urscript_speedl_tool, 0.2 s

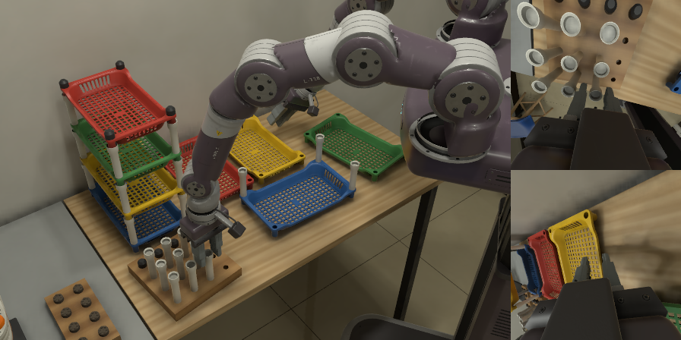R 43 974 1396, -61 80 0, 69 52 51, 25. L -121 929 826, -1 100 1, 74 0 67, 34. Base. Camera 1037, -1 64 77, 100 2 0

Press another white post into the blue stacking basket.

speedl(in_tool([-0.014, -0.025, 0.029, -0.03, 0.01, 0.02]), a=5) # right
rq_move(186) # right
speedl(in_tool([0.004, -0.003, 0.055, -0.01, -0.02, 0.00]), a=5) # left
rq_move(163) # left
set_base([0.000, 0.000, 0.00])
